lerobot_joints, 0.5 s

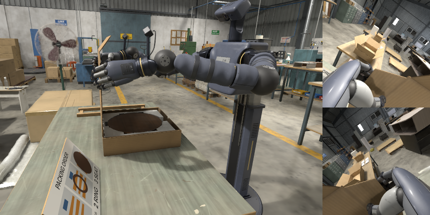R joints 63 34 -44 86 36 -45 102, 757 -146 330, 53 78 -33, 83 -55 3, 37, tips 15 20 124, 21 73 126, 4 72 125, -12 73 122, -27 75 109. L joints 80 50 -71 76 73 -25 85, 767 250 328, 48 -81 -34, -86 -51 -1, 37, tips 15 -20 124, 21 -73 125, 4 -73 125, -13 -73 122, -28 -75 110. Torso joints 681. Base. Camera 804 960 428, -32 -90 -30, -94 33 3
{"right_j1.pos": 63.2, "right_j2.pos": 34.2, "right_j3.pos": -43.7, "right_j4.pos": 86.5, "right_j5.pos": 36.3, "right_j6.pos": -45.0, "right_j7.pos": 101.8, "right_grip.pos": 39, "right_thumb_x.pos": 14.9, "right_thumb_y.pos": 20.3, "right_thumb_z.pos": 124.2, "right_index_x.pos": 21.3, "right_index_y.pos": 72.9, "right_index_z.pos": 125.8, "right_middle_x.pos": 4.4, "right_middle_y.pos": 72.3, "right_middle_z.pos": 125.4, "right_ring_x.pos": -12.1, "right_ring_y.pos": 73.2, "right_ring_z.pos": 121.7, "right_little_x.pos": -27.1, "right_little_y.pos": 74.9, "right_little_z.pos": 109.0, "left_j1.pos": 80.2, "left_j2.pos": 50.3, "left_j3.pos": -70.7, "left_j4.pos": 76.3, "left_j5.pos": 73.3, "left_j6.pos": -25.0, "left_j7.pos": 85.1, "left_grip.pos": 39, "left_thumb_x.pos": 15.2, "left_thumb_y.pos": -20.5, "left_thumb_z.pos": 124.4, "left_index_x.pos": 21.0, "left_index_y.pos": -72.6, "left_index_z.pos": 125.3, "left_middle_x.pos": 4.1, "left_middle_y.pos": -73.2, "left_middle_z.pos": 125.4, "left_ring_x.pos": -12.7, "left_ring_y.pos": -73.4, "left_ring_z.pos": 121.7, "left_little_x.pos": -27.8, "left_little_y.pos": -75.5, "left_little_z.pos": 109.5, "t1.pos": 680.6, "forward.pos": 0.0, "left.pos": 0.0, "turn_left.pos": 0.0}

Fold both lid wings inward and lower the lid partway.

{"right_j1.pos": 58.7, "right_j2.pos": 27.4, "right_j3.pos": -42.6, "right_j4.pos": 96.4, "right_j5.pos": 5.2, "right_j6.pos": -65.3, "right_j7.pos": 124.5, "right_grip.pos": 18, "right_thumb_x.pos": 15.0, "right_thumb_y.pos": 29.1, "right_thumb_z.pos": 124.8, "right_index_x.pos": 21.3, "right_index_y.pos": 59.1, "right_index_z.pos": 125.8, "right_middle_x.pos": 4.4, "right_middle_y.pos": 62.2, "right_middle_z.pos": 125.4, "right_ring_x.pos": -12.1, "right_ring_y.pos": 63.2, "right_ring_z.pos": 121.7, "right_little_x.pos": -28.2, "right_little_y.pos": 70.1, "right_little_z.pos": 109.1, "left_j1.pos": 73.0, "left_j2.pos": 49.6, "left_j3.pos": -63.3, "left_j4.pos": 92.2, "left_j5.pos": 24.5, "left_j6.pos": -45.7, "left_j7.pos": 132.1, "left_grip.pos": 20, "left_thumb_x.pos": 15.3, "left_thumb_y.pos": -29.2, "left_thumb_z.pos": 124.4, "left_index_x.pos": 21.0, "left_index_y.pos": -62.5, "left_index_z.pos": 125.4, "left_middle_x.pos": 4.2, "left_middle_y.pos": -63.1, "left_middle_z.pos": 125.4, "left_ring_x.pos": -12.7, "left_ring_y.pos": -63.3, "left_ring_z.pos": 121.7, "left_little_x.pos": -27.9, "left_little_y.pos": -76.2, "left_little_z.pos": 109.5, "t1.pos": 679.9, "forward.pos": 0.1, "left.pos": 0.0, "turn_left.pos": 0.0}
